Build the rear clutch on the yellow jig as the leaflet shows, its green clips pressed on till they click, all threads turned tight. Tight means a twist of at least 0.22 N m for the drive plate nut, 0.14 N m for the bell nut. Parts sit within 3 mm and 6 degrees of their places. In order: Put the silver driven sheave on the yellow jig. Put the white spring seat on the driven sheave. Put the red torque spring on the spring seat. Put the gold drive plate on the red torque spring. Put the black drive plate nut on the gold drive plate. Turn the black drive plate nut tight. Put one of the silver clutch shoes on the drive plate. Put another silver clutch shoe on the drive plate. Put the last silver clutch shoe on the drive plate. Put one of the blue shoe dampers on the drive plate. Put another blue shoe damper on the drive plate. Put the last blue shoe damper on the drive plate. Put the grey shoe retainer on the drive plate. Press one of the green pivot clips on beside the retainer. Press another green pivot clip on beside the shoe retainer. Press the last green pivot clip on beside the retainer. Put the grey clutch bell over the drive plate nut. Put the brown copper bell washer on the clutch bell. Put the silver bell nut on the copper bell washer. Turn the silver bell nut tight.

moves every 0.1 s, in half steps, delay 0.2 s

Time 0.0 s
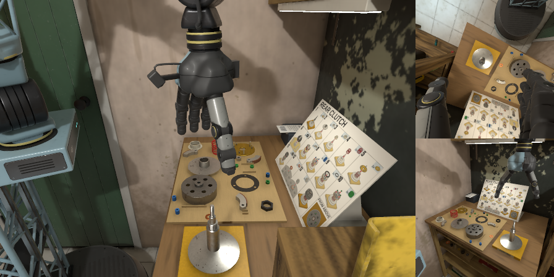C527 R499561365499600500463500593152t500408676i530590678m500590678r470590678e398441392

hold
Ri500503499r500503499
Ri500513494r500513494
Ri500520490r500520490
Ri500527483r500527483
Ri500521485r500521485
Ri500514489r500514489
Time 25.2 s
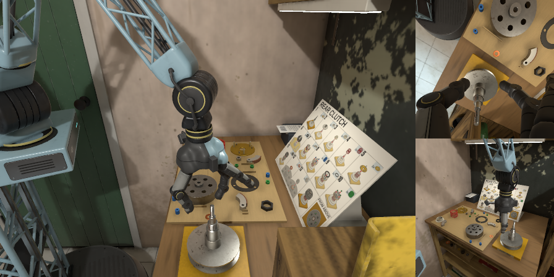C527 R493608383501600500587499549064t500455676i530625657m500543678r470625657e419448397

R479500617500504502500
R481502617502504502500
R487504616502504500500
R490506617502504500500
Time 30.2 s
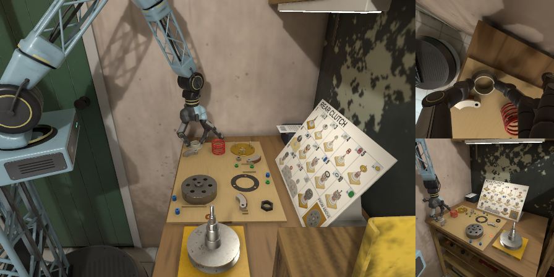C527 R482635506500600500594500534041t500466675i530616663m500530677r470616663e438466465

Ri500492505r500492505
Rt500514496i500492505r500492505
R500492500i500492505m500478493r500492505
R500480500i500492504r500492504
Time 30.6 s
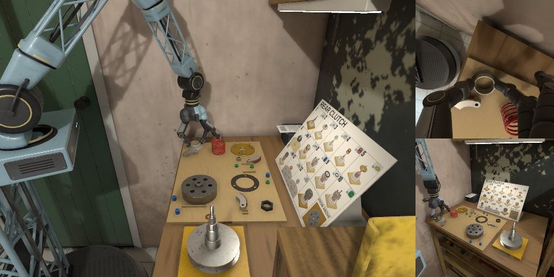C527 R482635506500600500594500534041t500466676i530607670m500531678r470607670e438466465

R499460494i500492504r500492504
R500438484i500493504r500493503
R504422464
R509420439500502500500
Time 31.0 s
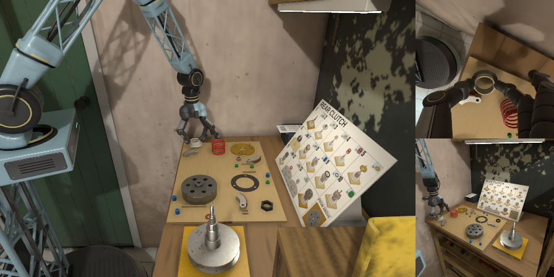C527 R482628505500600500594500534041t500466676i530597675m500531678r470597675e434462462

R510428416500506500500
R511438401500512500500
R513446395498516500500
R514452390498516502500
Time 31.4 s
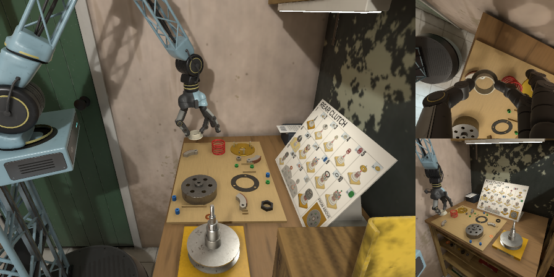C527 R484613489501600501595499530041t500466676i530595677m500531678r470595676e425451448

R514456388498516502500
R514458388500516500500
R512458389498516500500
R512460389498516500500
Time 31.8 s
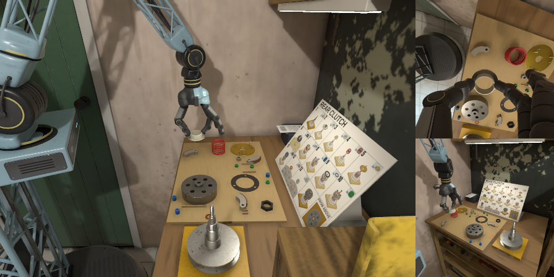C527 R487602464501600501598499518041t500466676i530595677m500531678r470595676e418445437

R514460388498516500500
R513462386500516500500
R513462386500516500500
R513462386498516500500
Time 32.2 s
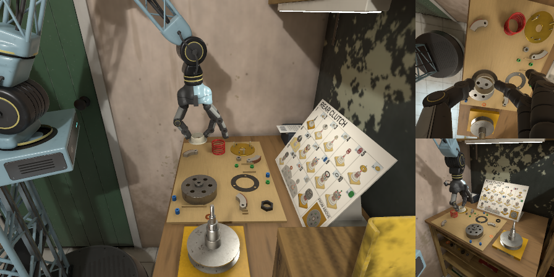C527 R489595444500600500600500508041t500466676i530595677m500530678r470595676e411441428

R515462386498516500500
R513464386498516500500
R513466384498516500500
R513468386498514500500e492500465
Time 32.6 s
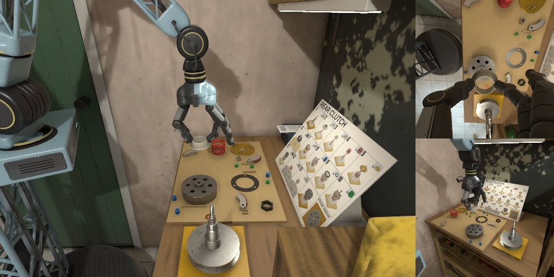C527 R492588421500600500600500497041t500466676i530595677m500530678r470595676e407439421

R515472386500516500500
R512476382500516500500
R514478382498516500500
R515480384498516500500
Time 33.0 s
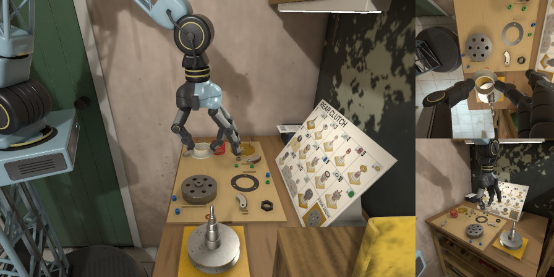C527 R495582398500600501599500486041t500466676i530595677m500530678r470595676e406440414

R513488386498516500500
R512496389500514500500
R511510403500512500500
R511528420498512500500
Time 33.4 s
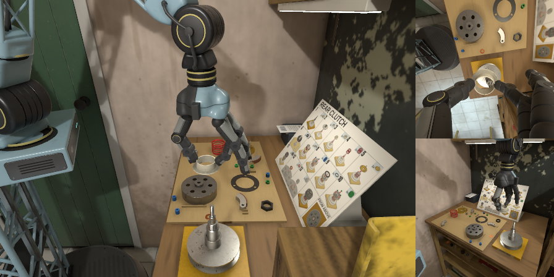C527 R498579375500600500597500475041t500466676i530595677m500530678r470595676e410442408

R507546447498510498500
R502556473498506498500
R498560492
R500562500
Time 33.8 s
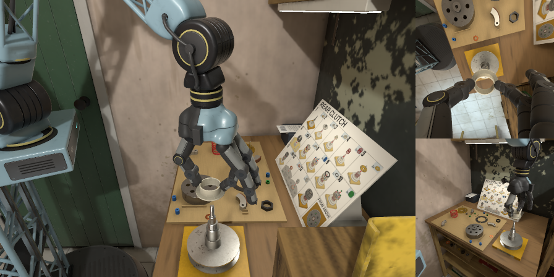C527 R499589362500600500595500468041t500466676i530595677m500530678r470595676e417446402

R502560502
R500560502500502500500
R498560502
R498560500
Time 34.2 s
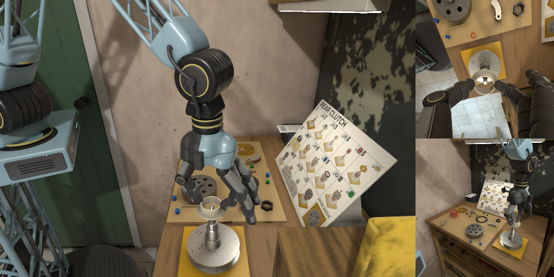C527 R499600362500600500595500468041t500466676i530595677m500531678r470595676e424450400

R500558500
R500552500
R500542500
R500526500
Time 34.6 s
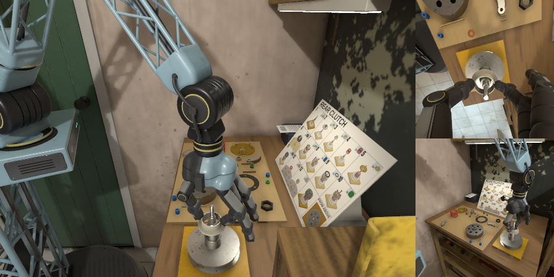C527 R499612363500600500595500468041t500466676i530595677m500530678r470595676e430455397

R500514500
hold
hold
hold
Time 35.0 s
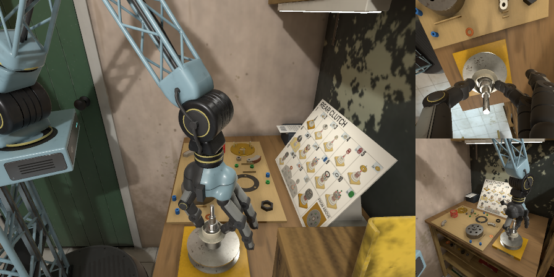C527 R499615363500600500595500468041t500466676i530595677m500530678r470595676e433457396

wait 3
R502500502
R503504503
R502508502
R500512500
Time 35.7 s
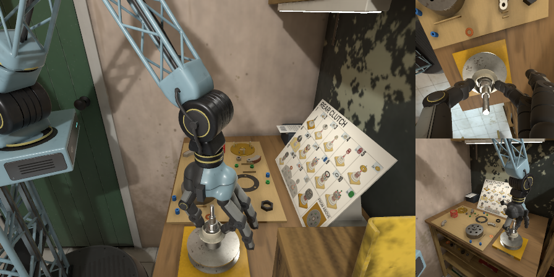C527 R500616363500600500595500468041t500466676i530595677m500530678r470595676e433457396

R500512500
R500512500
R500512500
R500512500
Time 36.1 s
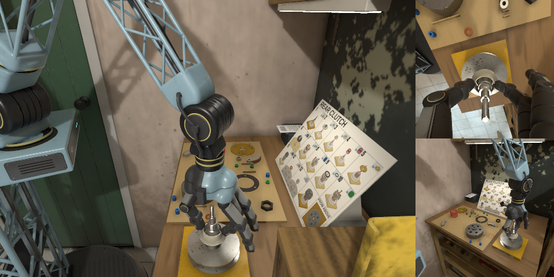C527 R500618363500600500595500468041t500466676i530595677m500530678r470595676e434458395

R500512500
R500510500
R498510500
R498512500
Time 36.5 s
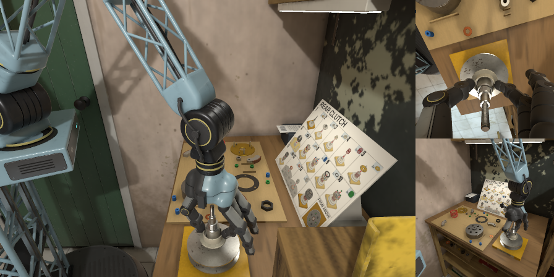C527 R500620363500600500595500468041t500466676i530595677m500530678r470595676e436459395

R500512500
R500512500
R500512500
R500510500
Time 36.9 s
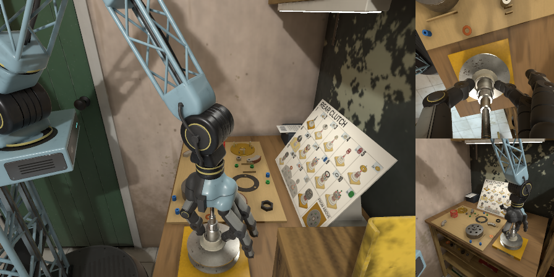C527 R500623363500600500595500468041t500467676i530595677m500531678r470595676e437461394

hold
hold
hold
Rt500507498m500489497
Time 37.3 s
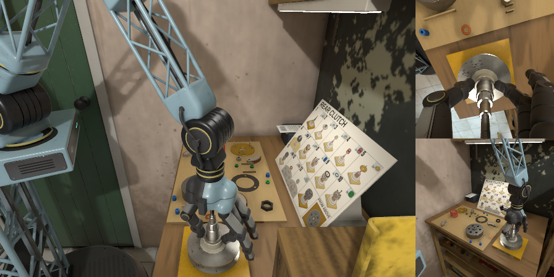C527 R500624363500600500595500468041t500466676i530595677m500531678r470595676e438461394

R500500500500498500500t500499500m500499500
Rm500501500
hold
Rt500499500m500501500
Ri500502499m500501500r500502499
Rt500495500i500504498m500505500r500504498
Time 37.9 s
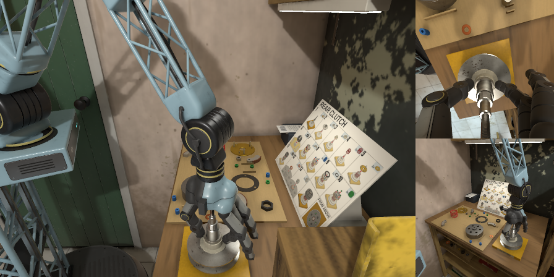C527 R500624363500600500595500469045t500464676i530595677m500533678r470595676e438461394

Rt500490500i500516491m500509500r500516492
Rt500491500i500520488r500520489
Rt500495500i500516490r500516490
Ri500514489r500514490
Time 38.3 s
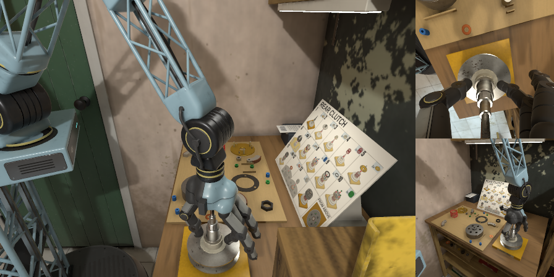C527 R500624363500600500595500469060t500457676i530608669m500540678r470609669e438461394

R498492500i500510492r500510492
R498480500i500508494m500501500
R500460508r500502498
R502442520r500504496
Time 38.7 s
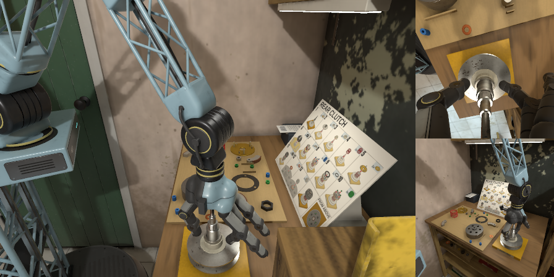C527 R499622363500600500595500469063t500456676i530623658m500542678r470622660e437460394

R504436544t500496500m500504500
R504444573t500493500m500507500
R507460597t500493500
R511474610500502500500r500503497
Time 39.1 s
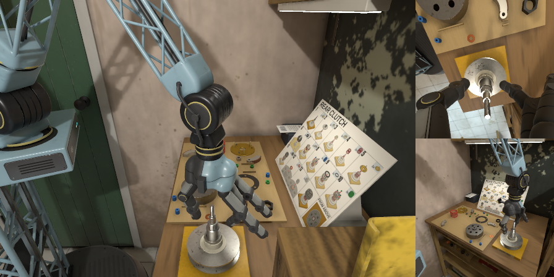C527 R500611371500600500595500469069t500453676i530624657m500545678r470621660e430454401

R509482615m500502500
R509486615
R509490615
R510494615r500503497
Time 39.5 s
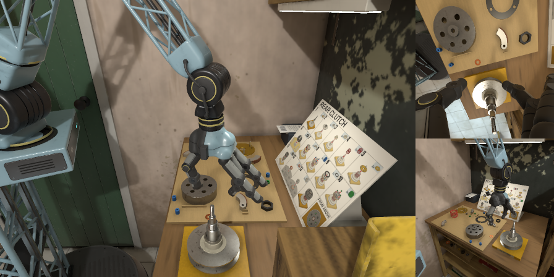C527 R502606393500600499595499468077t500449676i530624657m500549678r470621661e427450413

R508496617
R510498617
R509500615r500503497
R510500615502502502500e505504540
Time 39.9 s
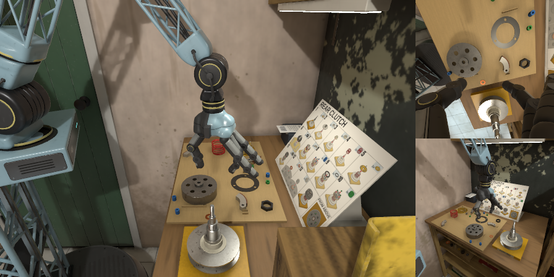C527 R504605417500600499595499468077t500449676i530624657m500549678r470619662e426449424

R508500615r500503497
R508502615r500503497
R509504615r500503497
R510506615
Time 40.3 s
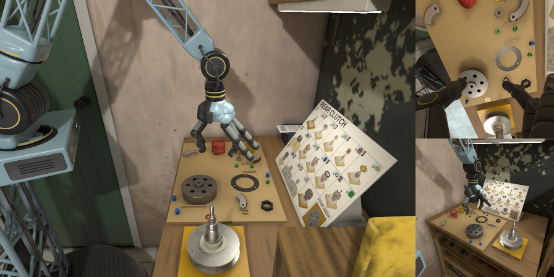C527 R505606440500600500594500467077t500449676i530624657m500549678r470617663e428451433

R509508613
R509512615
R510514615r500506495
R509518613
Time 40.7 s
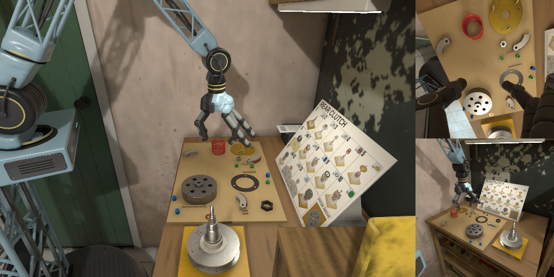C527 R507607463500600499594500467077t500449676i530624657m500549678r470616665e430454444

R509524605502502500500
R507534593r500505496
R506540570r500505496
R504542546r500505496
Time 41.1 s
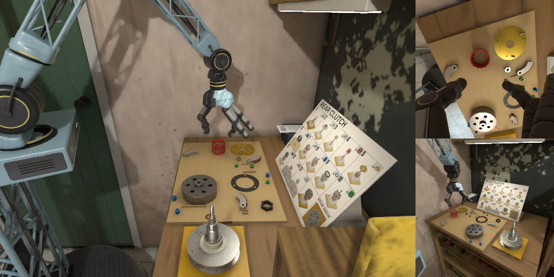C527 R509612485500600500594500466077t500449676i530624657m500549678r470619662e434460456

R501538522r500504496
R500528510
R498516502r500503497
R500506500
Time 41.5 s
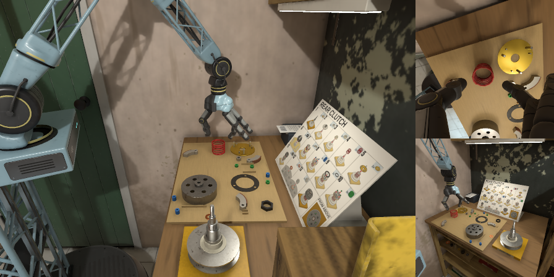C527 R509620491500600500594500466077t500449676i530624657m500549678r470622660e438465461

hold
Rr500504496
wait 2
R498512500r500504496
R497526503
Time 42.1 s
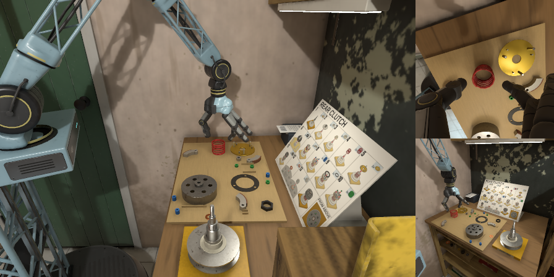C527 R509621491500600500594500466077t500449676i530624657m500549678r470622660e438465461

R497536503
R500534502
R500528500
R500522500
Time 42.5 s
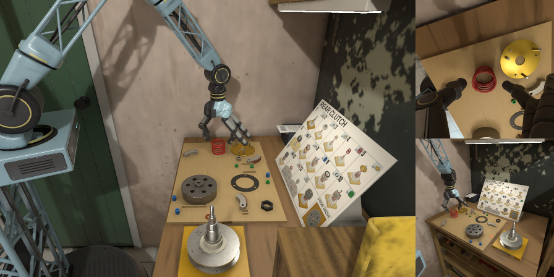C527 R509627492500600500594500466077t500449676i530624657m500549678r470622660e441468463

hold
R500504500
hold
Rt500504500m500496500r500503497
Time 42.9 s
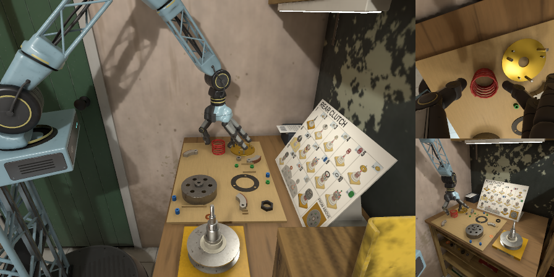C527 R509630492500600500594500466077t500449676i530624657m500549678r470622660e442470463

Rt500507500m500493500
Rt500510500m500490500
Rt500511500m500489500
Rt500503500m500495500r500503497
Rm500499500
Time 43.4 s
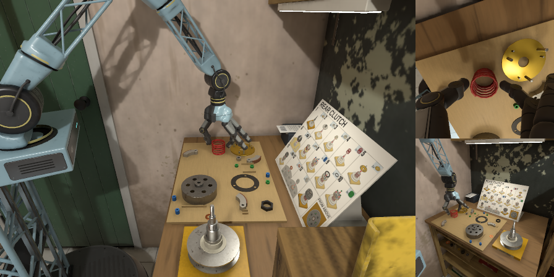C527 R509630492500600500594500466059t500457676i530624657m500540678r470621660e442470463

Rt500503499m500495499
Rt500508499i500497503m500488498r500501499
Rt500513498i500493506m500482496r500497503
Ri500492506m500482496r500494505
Rt500513498i500492506m500482496r500493505
Ri500492506r500493505
